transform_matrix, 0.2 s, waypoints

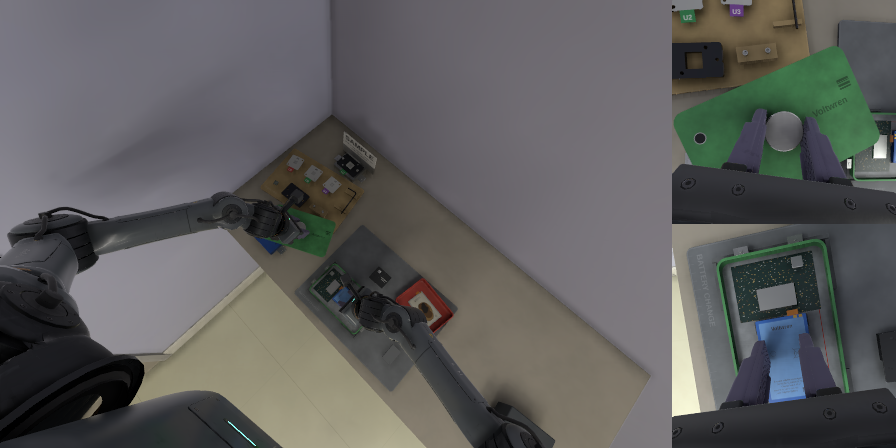R 330 77 38, 7 39 -92, 99 -16 0, 32. L 409 304 123, 39 -12 -91, -30 -95 -1, 37. Base. Camera 206 32 983, 30 21 -93, 57 -82 0
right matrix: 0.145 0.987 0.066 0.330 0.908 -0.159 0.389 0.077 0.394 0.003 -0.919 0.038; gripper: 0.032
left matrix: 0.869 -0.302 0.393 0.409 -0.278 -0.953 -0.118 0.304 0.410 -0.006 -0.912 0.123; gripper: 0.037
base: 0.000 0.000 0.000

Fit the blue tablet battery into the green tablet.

right matrix: 0.145 0.987 0.066 0.330 0.908 -0.159 0.389 0.077 0.394 0.003 -0.919 0.035
left gripper: 0.027
